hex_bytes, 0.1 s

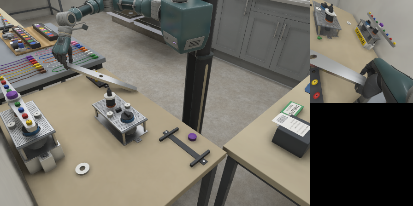R -436 538 1027, 0 100 1, -18 1 -98, 13, tips 15 26 124, 15 64 125, 7 45 62, -10 42 56, -22 42 51. Base. Camera 1458, -1 60 80, 100 1 0

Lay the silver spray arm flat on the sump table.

81483077B7FF8017DAFFF800800800800800800800800800800800800800800800800800800
